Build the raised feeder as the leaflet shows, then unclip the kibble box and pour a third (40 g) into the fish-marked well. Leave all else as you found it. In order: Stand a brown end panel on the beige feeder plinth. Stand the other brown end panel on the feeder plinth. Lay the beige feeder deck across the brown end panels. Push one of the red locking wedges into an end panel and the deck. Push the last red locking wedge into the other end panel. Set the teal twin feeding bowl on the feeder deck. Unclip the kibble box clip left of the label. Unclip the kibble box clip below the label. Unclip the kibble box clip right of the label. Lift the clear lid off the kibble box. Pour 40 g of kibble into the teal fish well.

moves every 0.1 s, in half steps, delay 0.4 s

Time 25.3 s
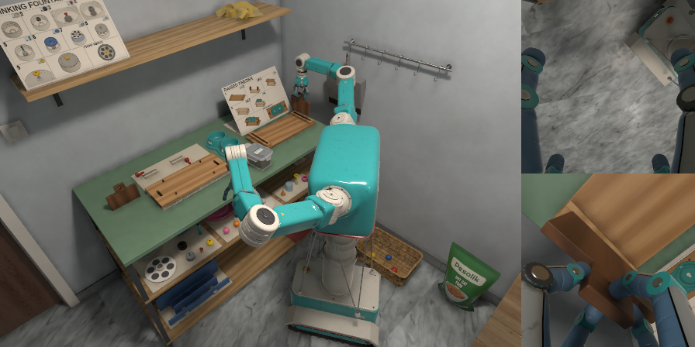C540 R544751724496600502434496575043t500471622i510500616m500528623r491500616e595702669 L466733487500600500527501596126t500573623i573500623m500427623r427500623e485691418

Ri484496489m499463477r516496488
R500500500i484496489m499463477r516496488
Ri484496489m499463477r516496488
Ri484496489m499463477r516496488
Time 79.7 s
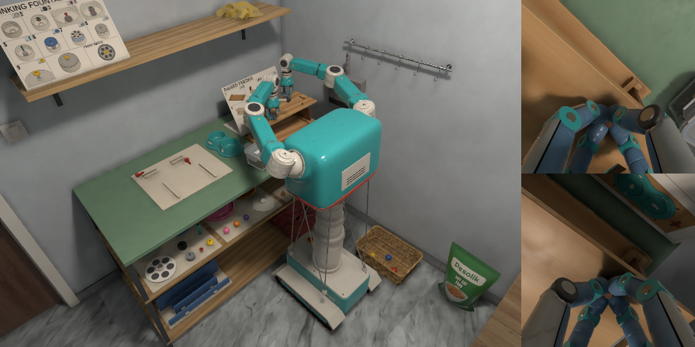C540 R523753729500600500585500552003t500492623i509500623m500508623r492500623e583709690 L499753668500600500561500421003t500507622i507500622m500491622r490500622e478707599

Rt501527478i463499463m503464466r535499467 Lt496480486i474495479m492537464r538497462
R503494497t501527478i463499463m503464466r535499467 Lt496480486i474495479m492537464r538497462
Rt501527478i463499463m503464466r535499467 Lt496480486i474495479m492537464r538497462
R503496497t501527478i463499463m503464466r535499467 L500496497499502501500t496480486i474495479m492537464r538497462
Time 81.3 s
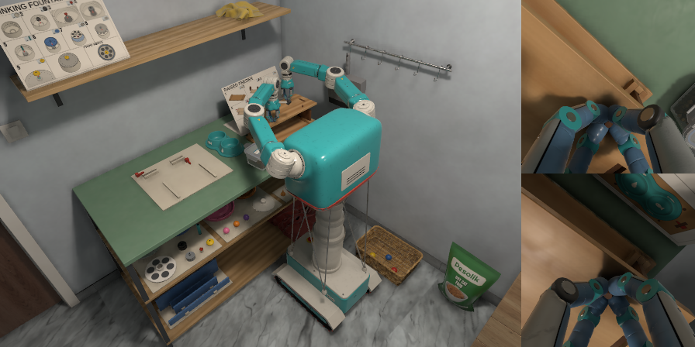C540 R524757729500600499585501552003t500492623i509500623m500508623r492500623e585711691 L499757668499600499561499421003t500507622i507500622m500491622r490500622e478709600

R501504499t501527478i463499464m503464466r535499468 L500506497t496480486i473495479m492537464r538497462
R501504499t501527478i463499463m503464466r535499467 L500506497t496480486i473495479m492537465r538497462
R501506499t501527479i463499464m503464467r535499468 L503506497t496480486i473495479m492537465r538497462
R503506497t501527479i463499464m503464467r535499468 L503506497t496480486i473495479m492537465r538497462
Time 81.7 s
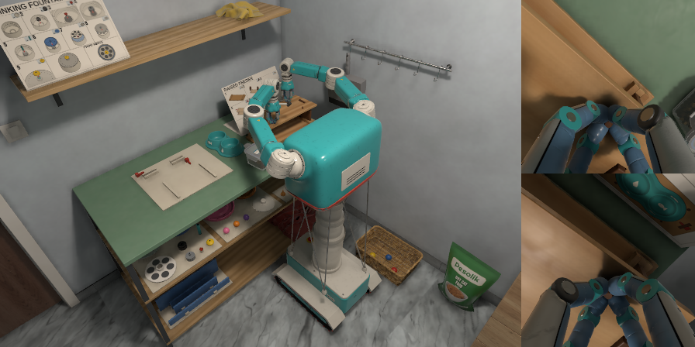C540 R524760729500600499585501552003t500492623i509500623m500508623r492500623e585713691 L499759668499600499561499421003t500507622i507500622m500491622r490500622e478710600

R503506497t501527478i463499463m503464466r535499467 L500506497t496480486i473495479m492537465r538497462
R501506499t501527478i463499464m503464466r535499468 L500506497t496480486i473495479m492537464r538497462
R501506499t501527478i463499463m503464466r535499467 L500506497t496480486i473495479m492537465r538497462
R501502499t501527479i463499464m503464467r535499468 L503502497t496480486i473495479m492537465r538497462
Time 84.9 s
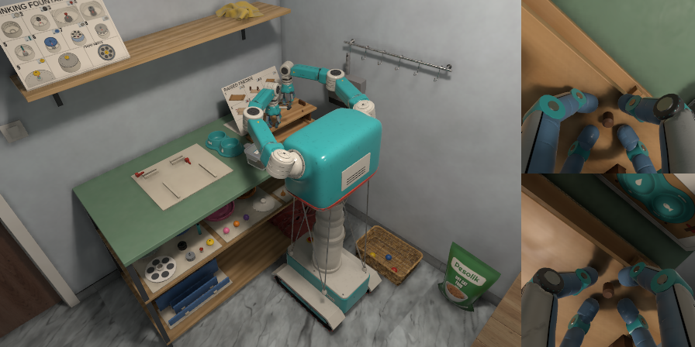C540 R524764729500600499585501552029t500479623i521500623m500521623r479500623e586715692 L499764668499600499561500421028t500521623i521500623m500479623r479500623e477712600

R501486499 L501488499
R501472499 L501474499m500498501
R501456499501502501500r500500501 L501458499m500499500
R500450497 L501450499
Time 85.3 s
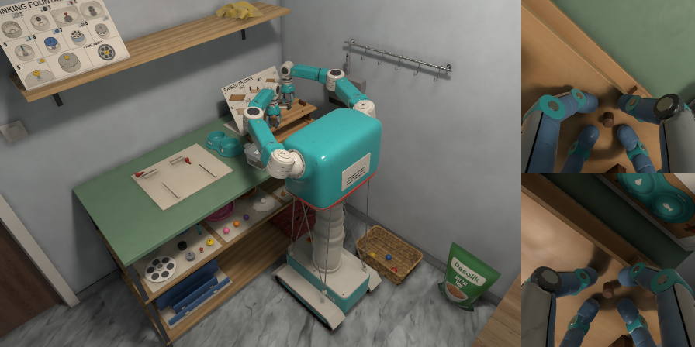C540 R524764729500600499585501552029t500479623i521500623m500521623r479500623e586715692 L499764668499600499561500421028t500521623i521500623m500479623r479500623e477713600

R501458499500500500500 L500458497m500501500
R500472497 L501470499
R501484499 L501484499
R501492499
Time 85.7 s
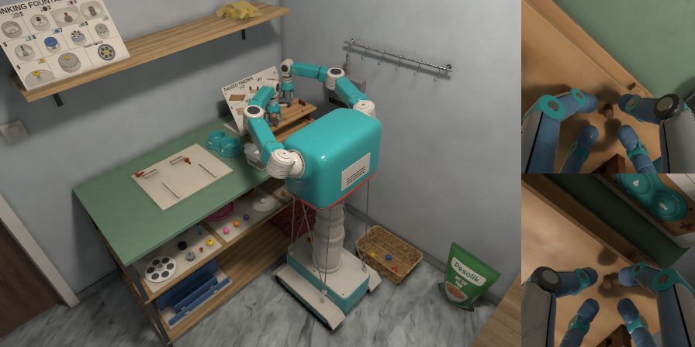C540 R524759729500600499586501552029t500479623i522500623m500521623r479500623e586712691 L499759668499600499561500421030t500521623i521500623m500478623r479500623e477710600

hold
hold
hold
hold
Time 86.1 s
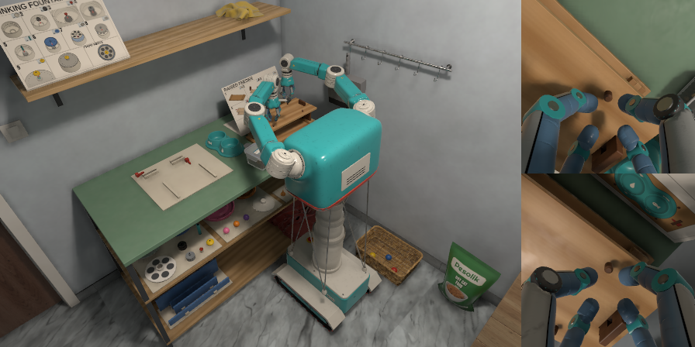C540 R524753729500600499586501552029t500479623i522500623m500521623r479500623e585709690 L499753668499600499561500421029t500521623i521500623m500479623r479500623e479707600

Rt500498502i504500501m500503501r496500501
Rt500485505i515500504m500515504r480500504
Rt500469505i550500500m500533504r458500502
Rt500459500i558500493m500544500r441500492
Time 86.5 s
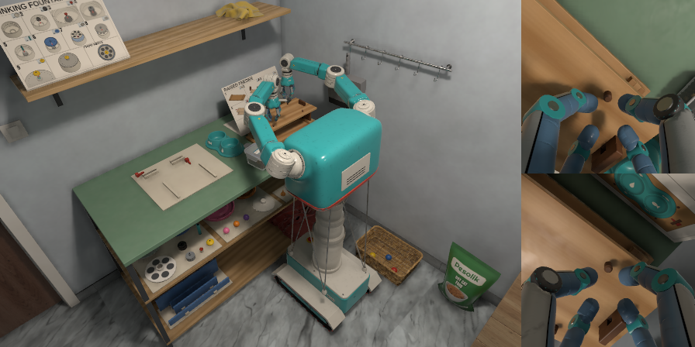C540 R524753729500600499586501552029t500479623i522500623m500521623r479500623e584709690 L499753668499600499561500421029t500521623i521500623m500479623r479500623e479707600

Rt500465496i553500485m500538496r450500487
Rt500477495i533500483r469500487
Rr485500491
Ri510500492r490500492
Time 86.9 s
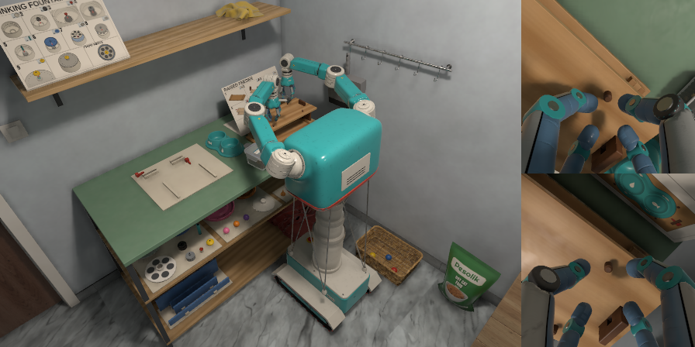C540 R524753729500600499586501552057t500464628i539500628m500535627r461500628e584709690 L499753668499600499561500421029t500521623i521500623m500479623r479500623e479707600

Ri505500496r491500493
R497494486 L493494487
R492488466 L482490467501498501500
R484478440 L468484441501496501500
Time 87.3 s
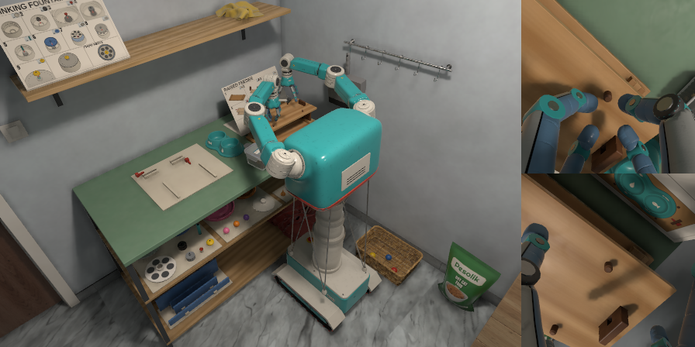C540 R524753729500600499586501552126t500428624i591500612m500571624r413500615e584709690 L499753668499600499561500421029t500521623i521500623m500479623r479500623e479707600

R476472418 L456480420500496500500
R473468406 L448478409499496499500
R473468403 L447478404499496499500
R477474416 L448478406500494500500
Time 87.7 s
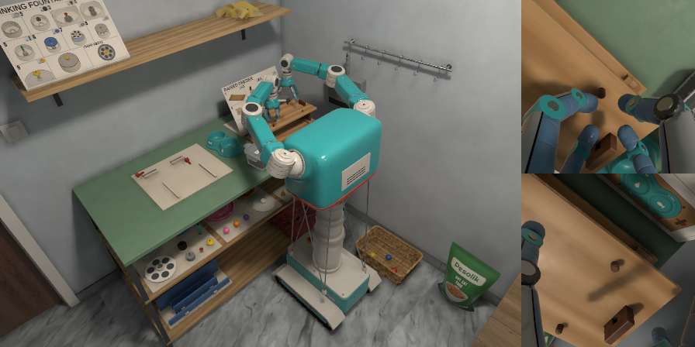C540 R523752726500600499586501552126t500427623i596500609m500572623r404500608e586709691 L497752665499600499561500421029t500521623i521500623m500479623r479500623e474706597

R484480437 L449478407500494500500
R491486462 L449478407
L448478406499496499500
L448478406500494500500
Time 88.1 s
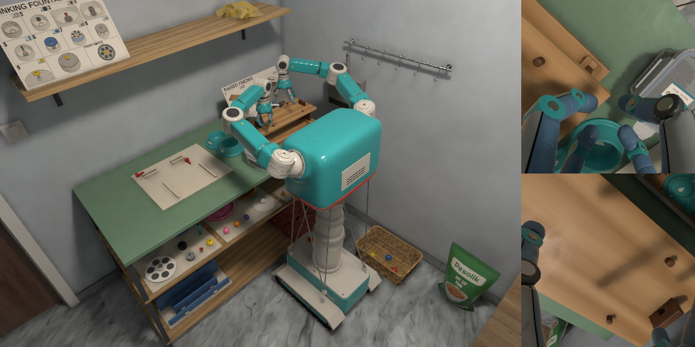C540 R517746707500600499586500552126t500427623i596500609m500572623r404500608e587705690 L487749647499600500564500423029t500521623i521500623m500479623r479500623e453703584

R501498499 L449478407
L449478407499496499500e466490402
L449478407499494499500e474490398
L448478409e481494396
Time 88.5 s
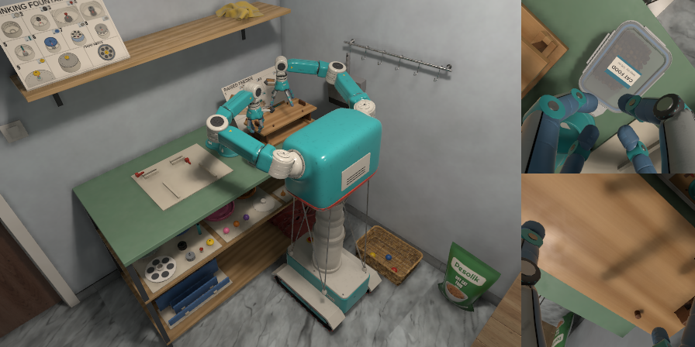C540 R515744698500600499586501552126t500427623i596500609m500572623r404500608e585704689 L475744626500600500566501425029t500521623i521500623m500479623r479500623e439702565

L448478409499496501500e489492394
L455480419499496501500
R501496499 L469484439500496500500
L481490463
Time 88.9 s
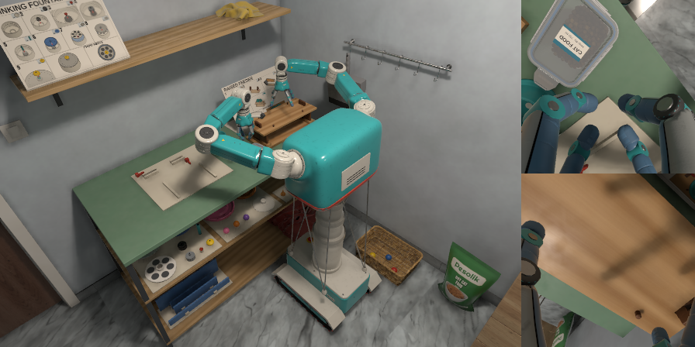C540 R515744698500600499586501552126t500427623i596500609m500572623r404500608e585704689 L464740606500600501569501428029t500521623i521500623m500479623r479500623e431700543

hold
hold
hold
hold
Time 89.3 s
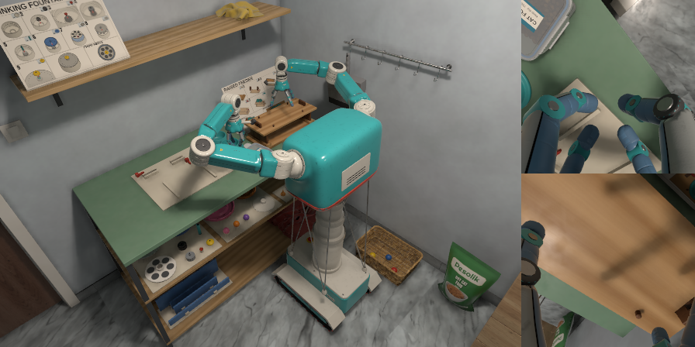C540 R515744698500600499586501552126t500427623i596500609m500572623r404500608e585704689 L454736589500600501571501430029t500521623i521500623m500479623r479500623e430699523

hold
hold
R499498499
hold
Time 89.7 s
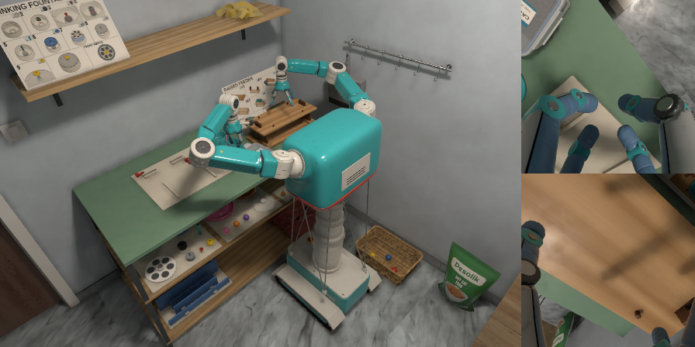C540 R515744698500600499586501552126t500427623i596500609m500572623r404500608e585704689 L453736587500600501572501430029t500521623i521500623m500479623r479500623e430699521

hold
R501496499
B500500499
B496500491
B488500474
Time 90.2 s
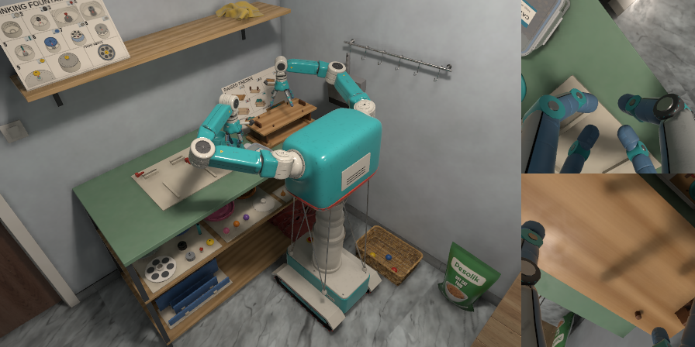C540 R514744698500600499586501552126t500427623i596500609m500572623r404500608e585704689 L453736587500600500572501430029t500521623i521500623m500479623r479500623e430699521

R507494496 B481500457
B476499445
R504498499 L500498500 B473498435
R501500501 B472497429
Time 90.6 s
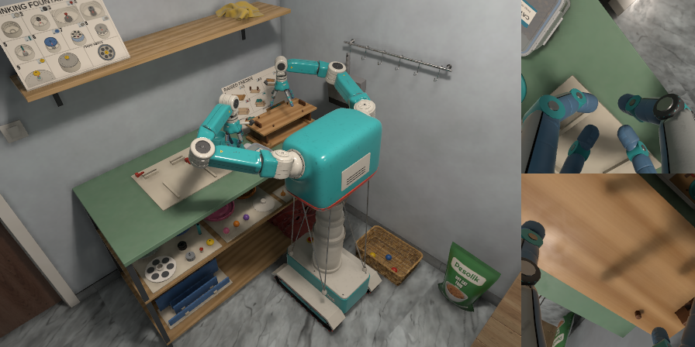C540 R515744698500600499586501551126t500427623i596500609m500572623r404500608e586704688 L453736588500600500571500430029t500521623i521500623m500479623r479500623e430699521

L501498501 B475496429
B480494434
B486492447
B493491465
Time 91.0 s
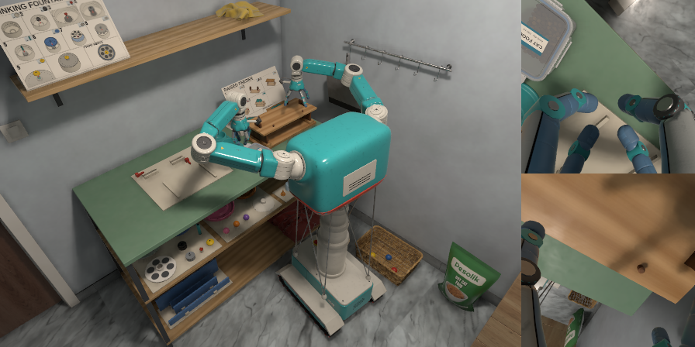C540 R538744694500600499592501540126t500427623i596500609m500572623r404500608e607704676 L462736593500600501562501421029t500521623i521500623m500479623r479500623e430699530

R497498500 L499498499 B492490482
L499498499 B482489497
R499492490 L500494489 B471490496
B461493489
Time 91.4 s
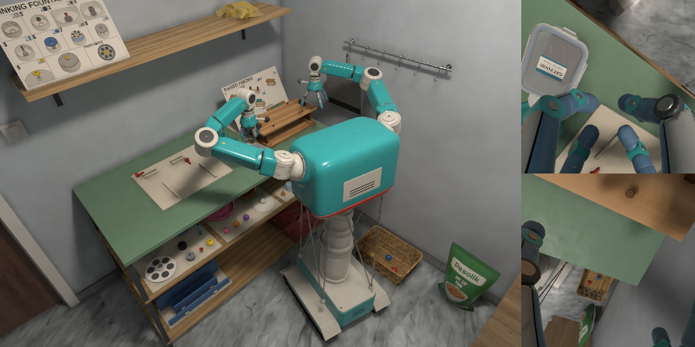C540 R560744689499600499596501528126t500427623i596500609m500572623r404500608e626704662 L472736598500600501551501414029t500521623i521500623m500479623r479500623e432699540

B453494491
R500500500 B446495496
L500498494 B441496499
B438498501
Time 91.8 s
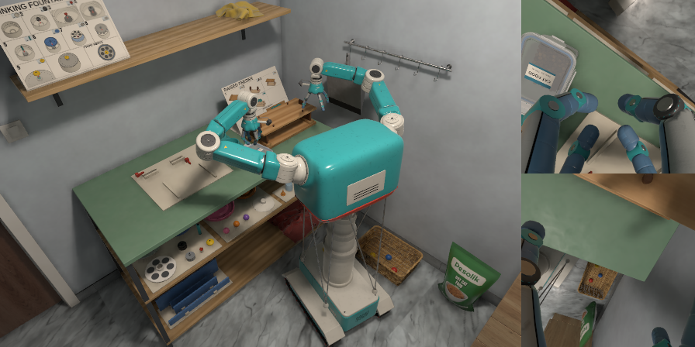C540 R560744681500600499595501530126t500427623i596500609m500572623r404500608e627704656 L474736588500600500553500415029t500521623i521500623m500479623r479500623e436699529

B437499504
B440499508
B445500510
B452501509
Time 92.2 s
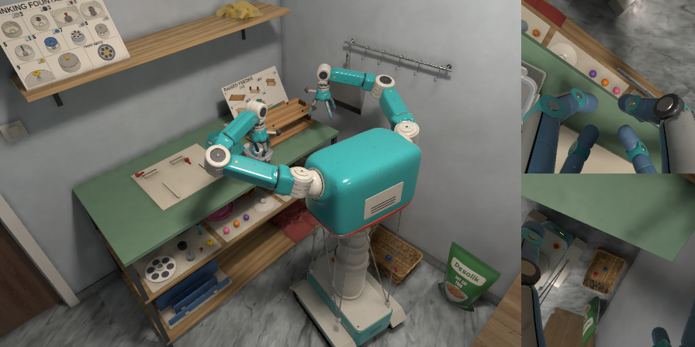C540 R567744660500600499594501533126t500427623i596500609m500572623r404500608e634704637 L484736564500600501556501417029t500521623i521500623m500479623r479500623e448699503

B461501509
B471502508
B484502505
hold
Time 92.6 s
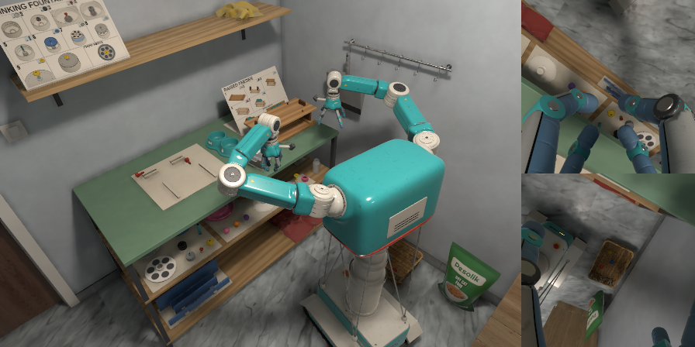C540 R575743636500600499593501537126t500427623i596500609m500572623r404500608e643704616 L496736537500600501559501419029t500521623i521500623m500479623r479500623e462699476

hold
hold
hold
hold
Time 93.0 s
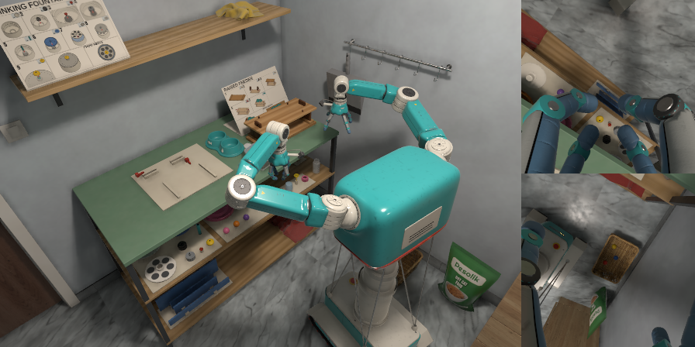C540 R580743624499600500593501538126t500427623i596500609m500572623r404500608e648704606 L503736525499600501560501420029t500521623i521500623m500479623r479500623e469699463

hold
hold
hold
hold
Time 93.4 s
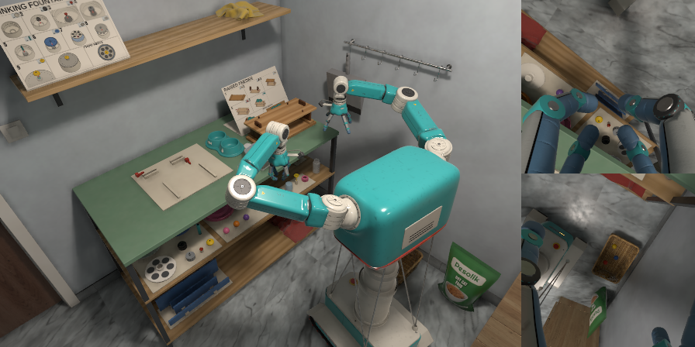C540 R580744625500600499592501538126t500427623i596500609m500572623r404500608e648704606 L502736525500600501560501420029t500521623i521500623m500479623r479500623e469699462

hold
B501500501
B502500506
B505500514
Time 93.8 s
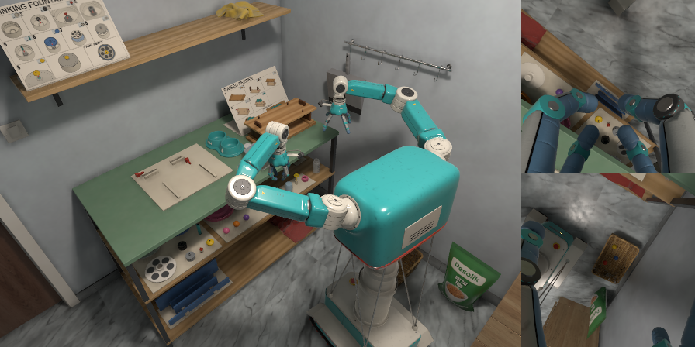C540 R579744625500600499592501539126t500427623i596500609m500572623r404500608e648704606 L502736525500600501561501420029t500521623i521500623m500479623r479500623e469699462

B509501521
R499498499 B512502527
B515503532
L499498499 B518504536
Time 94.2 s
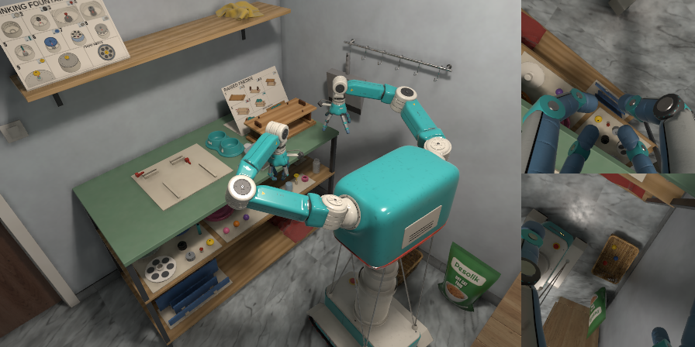C540 R578744625500600499592501539126t500427623i596500609m500572623r404500608e647704607 L502736524500600500561501421029t500521623i521500623m500479623r479500623e469699461

R499498499 B520506539
B522507543
R499498499 B525509545
B528511545
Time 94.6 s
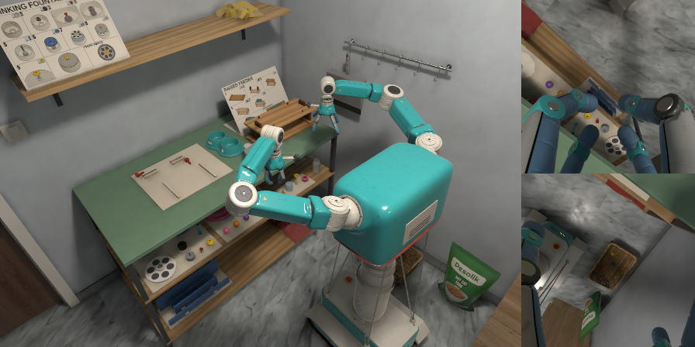C540 R562744626500600499588501548126t500427623i596500609m500572623r404500608e632704615 L496736518500600501569501427029t500521623i521500623m500479623r479500623e470699452

B529513549
B531515553
L501498496 B533517555
B534520557
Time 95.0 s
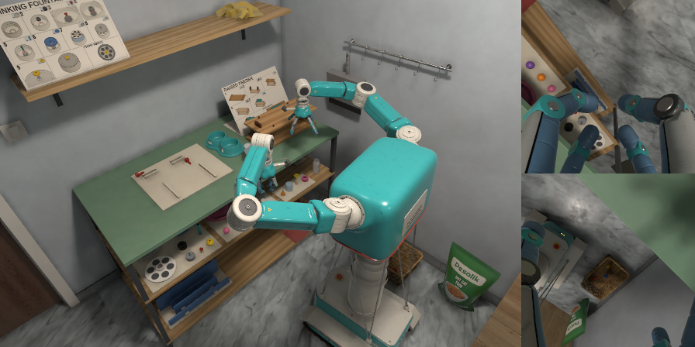C540 R532744624500600499577501563126t500427623i596500609m500572623r404500608e603704626 L487736506499600501581501441029t500521623i521500623m500479623r479500623e473699437

R499498499 B536522560
R500496497 B537524560
B538527560
B539529560
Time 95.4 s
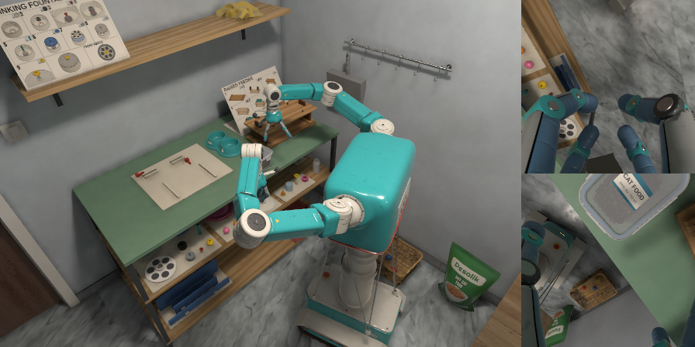C540 R496744616500600499562501579126t500427623i596500609m500572623r404500608e565704633 L478736490499600500592501460029t500521623i521500623m500479623r479500623e480699420

B538531557
B537533555
B536535551
B534537548
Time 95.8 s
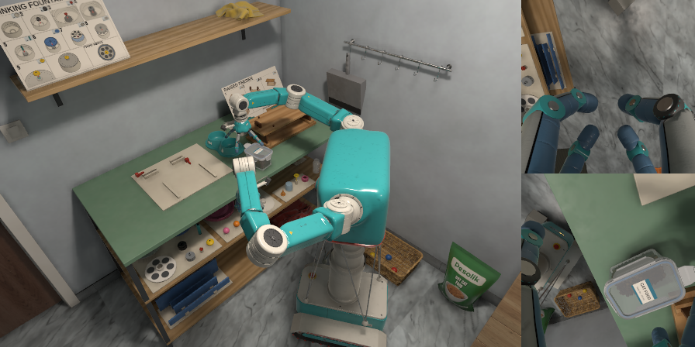C540 R459744597500600499540501591126t500427623i596500609m500572623r404500608e521704631 L472736471499600500599501484029t500521623i521500623m500479623r479500623e491699404

B531539545
B529541539
B526543533
B523544528
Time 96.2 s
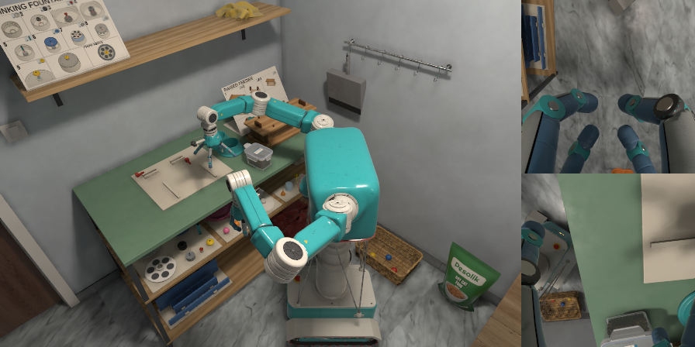C540 R427744572500600499518501598126t500427623i596500609m500572623r404500608e480704619 L469736453499600500600501507029t500521623i521500623m500479623r479500623e504699392

B519546521
B516548514
R504496501 L501496501 B513549507
R503496503 B509550500
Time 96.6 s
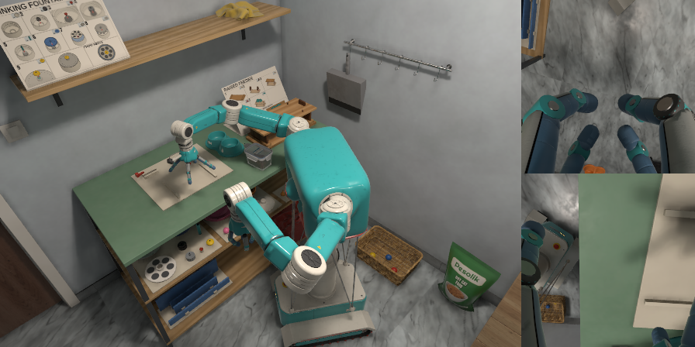C540 R405744547501600499499501600126t500427623i596500609m500572623r404500608e449704604 L469736438499600500597501526029t500521623i521500623m500479623r479500623e515699384

B505551493
hold
hold
hold
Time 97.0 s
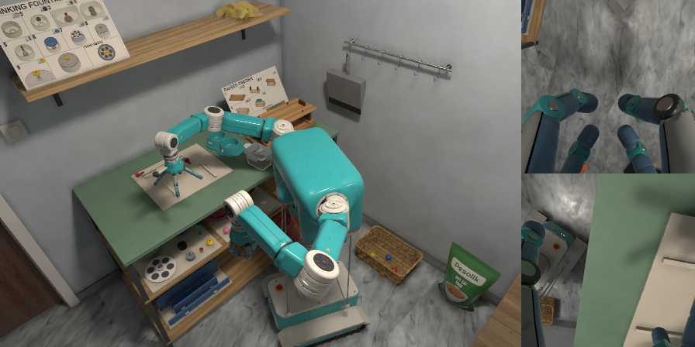C540 R395744531501600500488501599126t500427623i596500609m500572623r404500608e432704592 L470736429499600500593501537029t500521623i521500623m500479623r479500623e522699381

hold
hold
hold
hold
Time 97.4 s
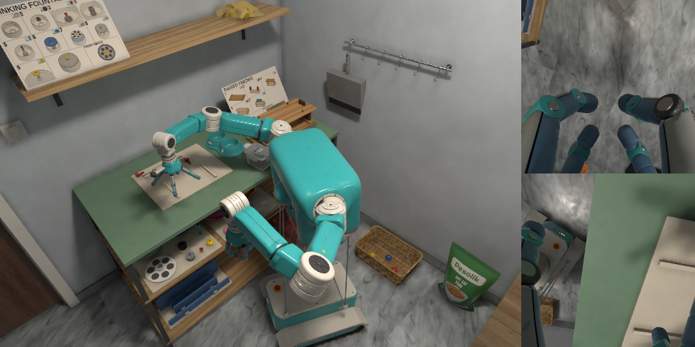C540 R393743534501600499491501600126t500427623i596500609m500572623r404500608e431704593 L466736430499600500594501534029t500521623i521500623m500479623r479500623e517699381

hold
hold
hold
R498502513500504500500t500502500m500499500 B500500500
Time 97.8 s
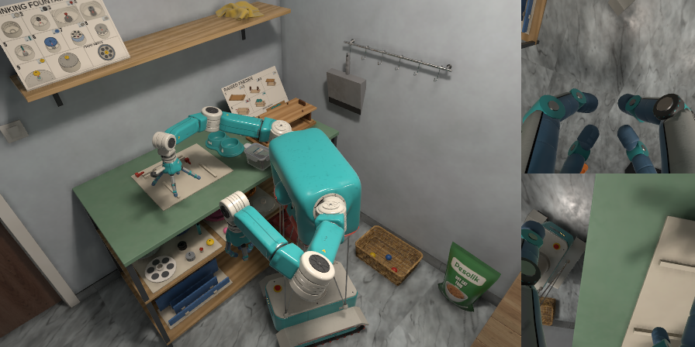C540 R393744532501600499489501599126t500427623i596500609m500572623r404500608e431704592 L468736429499600500593501536029t500521623i521500623m500479623r479500623e519699381

R498506527500508500500t500506502i500500501m500492503r501500501
R496510542500510500500t500503500i501500500m500497500r501500500
R495514544500512500500t500506502i499500501m500490503r501500501 L509498497
R496510548499514501500t500516503i497500503m500475504r502500502 L510494499
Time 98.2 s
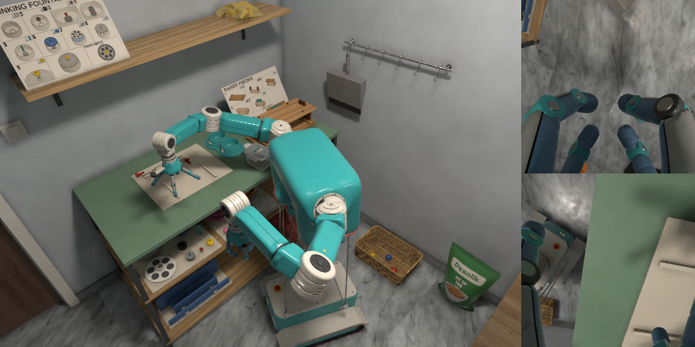C540 R393744531501600499489501599126t500427623i596500609m500572623r404500608e430704592 L468736429499600500593501536029t500521623i521500623m500479623r479500623e519699381

R495516555500514500500t500502499i500500499m500499498r498500498 L501496501
R493516556501514499500t500498498i501500499
R495516555500516500500t500496497m500509496
R496514557500516500500t500501499m500502498 L501496501
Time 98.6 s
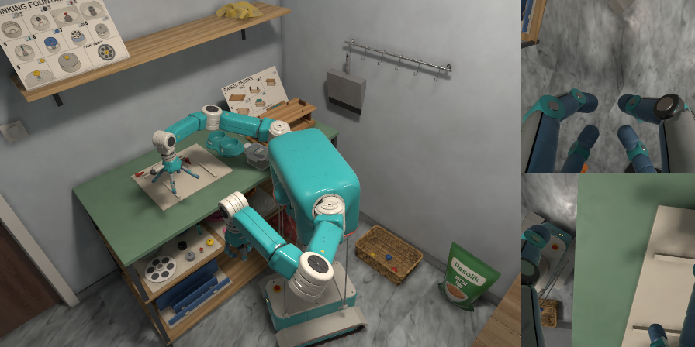C540 R391746539501600499496501600122t500432624i596500609m500567625r406500610e431705599 L468736429499600500593501536029t500521623i521500623m500479623r479500623e519699380

R493514556500514500500t500505499m500497499
R493516554500514500500t500506500m500496500
R495514552500514500500t500505500m500496500
R493512554500514500500m500495500
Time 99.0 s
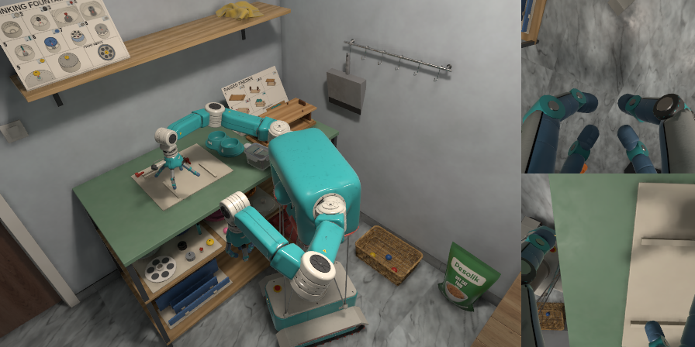C540 R390750551501600499507501600114t500435624i596500609m500563624r406500610e433707608 L468736429499600500593501536029t500521623i521500623m500479623r479500623e519699380

R493514554500514500500t500505500
R493516554500516500500t500502500m500496500 L501498501
R493514554501516501500t500505500m500495500
R493514554501514501500t500502500
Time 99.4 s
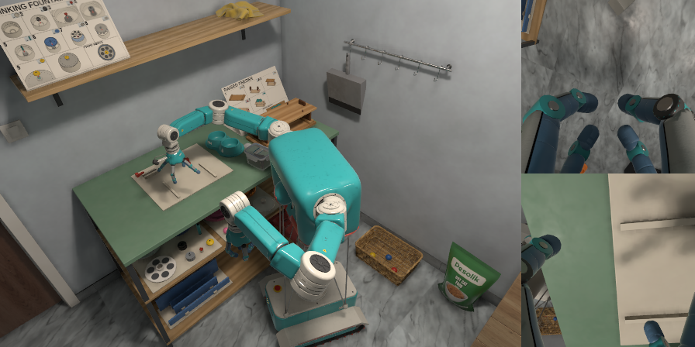C540 R389754563501600499518501598104t500442623i596500608m500559623r406500611e436709617 L468736429499600500593501536029t500521623i521500623m500479623r479500623e519699381

R495514552500514500500t500506500m500495500
R495516552500514500500t500503500m500495500
R493514554500514500500t500506500m500495500
R493514554500514500500t500507500m500495500
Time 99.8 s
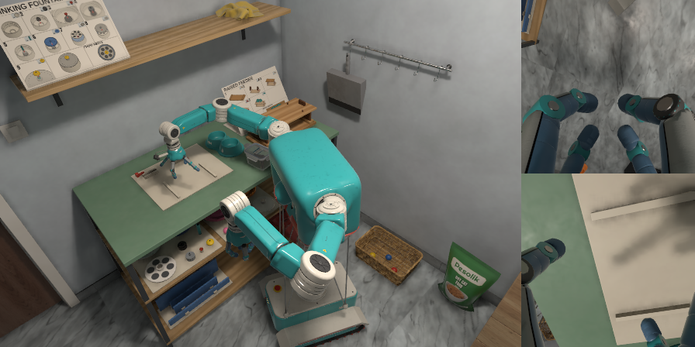C540 R387758574500600499529500596095t500446623i596500608m500554623r406500611e440710624 L468736429499600500593501536029t500521623i521500623m500479623r479500623e519699381

R492514552500514500500t500505500m500495500
R493516554500514500500t500506500m500495500
R495516552500514500500m500495500
R493514554500516500500t500505500m500495500
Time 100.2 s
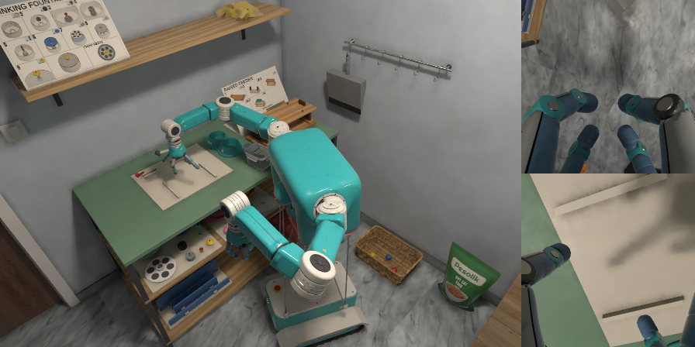C540 R385762586500600500539500592084t500451623i596500608m500549623r406500610e443712629 L468736429499600500593501536029t500521623i521500623m500479623r479500623e519699381

R493514554500516500500t500505500m500495500
R495516552501514501500t500505500m500495500
R493514551501514501500t500506500m500495500
R492514552500514500500t500505500m500495500e507498507
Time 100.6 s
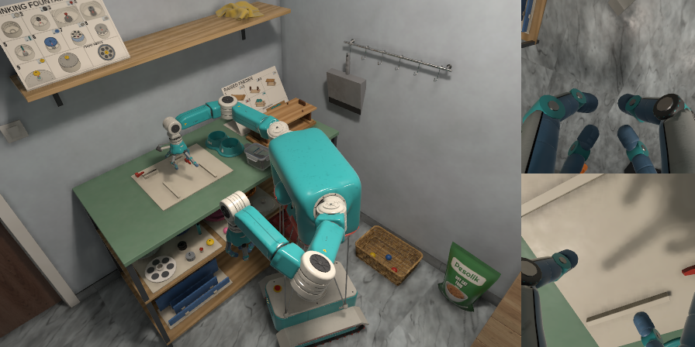C540 R383766598500600499549500587072t500458623i596500608m500543623r406500610e446713634 L468736429499600500593501536029t500521623i521500623m500479623r479500623e519699381

R493514554500514500500t500506500m500495500
R493514554500514500500m500495500
R493516554500514500500t500506500m500495500
R493516554500514500500m500495500
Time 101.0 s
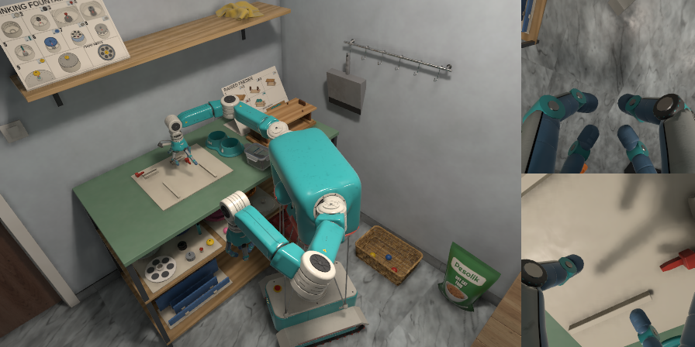C540 R382769609500600500559500581060t500464624i596500608m500538623r406500610e449714637 L468736429499600500593501536029t500521623i521500623m500479623r479500623e519699381

R495514552501514501500t500506500m500495500
R495514552501516501500m500495500
R493514551500514500500t500503500m500495500
R495512541500510500500t500503499m500496499
